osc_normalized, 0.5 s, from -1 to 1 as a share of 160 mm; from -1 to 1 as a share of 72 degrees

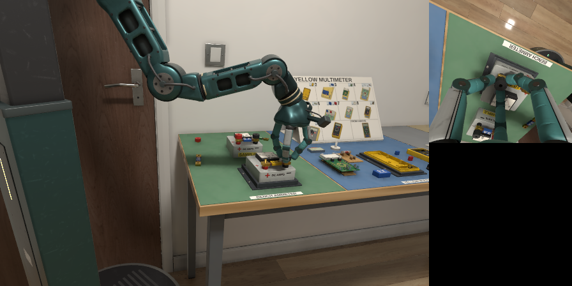R 368 -400 85, 1 0 -100, -71 71 -1, 23, tips 0 -20 152, 17 10 152, -17 10 153. Base. Camera -276 -637 352, 74 58 -34, 62 -78 3

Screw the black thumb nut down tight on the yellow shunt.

[-0.003, 0.000, -0.004, -0.001, 0.009, 0.707, 0.62, 0.000, -0.008, 0.000, 0.023, 0.013, -0.001, -0.018, 0.010, -0.003, 0.000, 0.000, 0.000]
